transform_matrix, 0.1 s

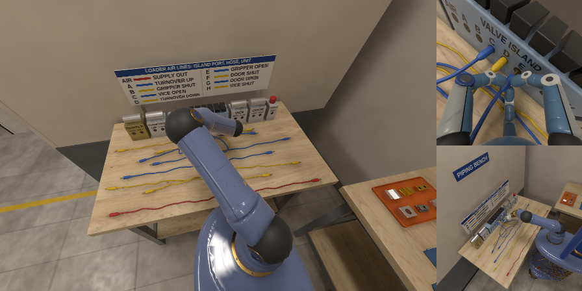R 655 62 62, 72 37 -58, 35 -92 -16, 10, tips 0 -14 132, 10 5 132, -13 8 132. Base. Head -12 52. Camera 14 135 710, 60 -13 -79, -21 -98 0
matrix: 0.597 0.346 0.724 0.655 0.085 -0.924 0.372 0.062 0.798 -0.161 -0.581 0.062; gripper: 0.010; thumb: 0.000 -0.014 0.132; index: 0.010 0.005 0.132; middle: -0.013 0.008 0.132
base: 0.000 0.000 0.000
head: -0.209 0.907

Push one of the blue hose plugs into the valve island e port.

matrix: 0.596 0.346 0.724 0.659 0.085 -0.924 0.372 0.062 0.798 -0.161 -0.581 0.062; gripper: 0.000; thumb: -0.001 -0.001 0.121; index: 0.008 0.004 0.131; middle: 0.002 -0.007 0.117
